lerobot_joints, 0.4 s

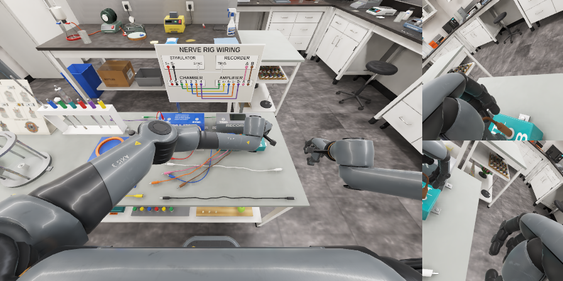R joints -17 114 -26 131 22 -36 105, 445 -402 142, -1 0 -100, 94 -34 -1, 9, tips 18 29 107, 26 64 109, 6 44 75, -13 40 67. L joints 75 1 -95 59 36 -35 66, 597 -256 91, 13 -8 -99, -76 64 -15, 28, tips 17 -26 124, 26 -71 125, 6 -70 124, -13 -40 68. Torso joints 715. Base. Head 0 52. Camera 125 -1 663, 62 0 -79, 0 -100 0
{"right_j1.pos": -17.0, "right_j2.pos": 114.0, "right_j3.pos": -25.7, "right_j4.pos": 130.9, "right_j5.pos": 22.2, "right_j6.pos": -36.2, "right_j7.pos": 104.6, "right_grip.pos": 9, "right_thumb_x.pos": 17.5, "right_thumb_y.pos": 28.7, "right_thumb_z.pos": 107.3, "right_index_x.pos": 25.5, "right_index_y.pos": 64.4, "right_index_z.pos": 109.0, "right_middle_x.pos": 5.6, "right_middle_y.pos": 43.7, "right_middle_z.pos": 74.8, "right_ring_x.pos": -13.1, "right_ring_y.pos": 40.2, "right_ring_z.pos": 66.7, "left_j1.pos": 75.1, "left_j2.pos": 1.1, "left_j3.pos": -94.8, "left_j4.pos": 58.5, "left_j5.pos": 36.0, "left_j6.pos": -35.2, "left_j7.pos": 66.0, "left_grip.pos": 29, "left_thumb_x.pos": 16.7, "left_thumb_y.pos": -25.9, "left_thumb_z.pos": 123.7, "left_index_x.pos": 25.7, "left_index_y.pos": -71.2, "left_index_z.pos": 124.7, "left_middle_x.pos": 5.6, "left_middle_y.pos": -69.8, "left_middle_z.pos": 124.2, "left_ring_x.pos": -13.1, "left_ring_y.pos": -40.2, "left_ring_z.pos": 68.0, "t1.pos": 715.5, "forward.pos": 0.0, "left.pos": 0.0, "turn_left.pos": 0.0, "pan.pos": 0.0, "tilt.pos": 51.9}

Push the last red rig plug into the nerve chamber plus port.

{"right_j1.pos": -17.2, "right_j2.pos": 114.1, "right_j3.pos": -25.5, "right_j4.pos": 130.8, "right_j5.pos": 22.2, "right_j6.pos": -36.0, "right_j7.pos": 104.7, "right_grip.pos": 9, "right_thumb_x.pos": 17.4, "right_thumb_y.pos": 29.1, "right_thumb_z.pos": 107.3, "right_index_x.pos": 25.9, "right_index_y.pos": 65.0, "right_index_z.pos": 109.2, "right_middle_x.pos": 5.6, "right_middle_y.pos": 43.7, "right_middle_z.pos": 74.9, "right_ring_x.pos": -13.1, "right_ring_y.pos": 40.2, "right_ring_z.pos": 66.8, "left_j1.pos": 75.4, "left_j2.pos": 15.1, "left_j3.pos": -91.6, "left_j4.pos": 81.8, "left_j5.pos": 30.3, "left_j6.pos": -53.3, "left_j7.pos": 80.5, "left_grip.pos": 28, "left_thumb_x.pos": 16.4, "left_thumb_y.pos": -25.2, "left_thumb_z.pos": 123.8, "left_index_x.pos": 25.6, "left_index_y.pos": -68.6, "left_index_z.pos": 124.7, "left_middle_x.pos": 5.6, "left_middle_y.pos": -69.2, "left_middle_z.pos": 124.4, "left_ring_x.pos": -13.1, "left_ring_y.pos": -40.6, "left_ring_z.pos": 67.3, "t1.pos": 715.0, "forward.pos": 0.1, "left.pos": 0.0, "turn_left.pos": 0.0, "pan.pos": 0.0, "tilt.pos": 51.9}
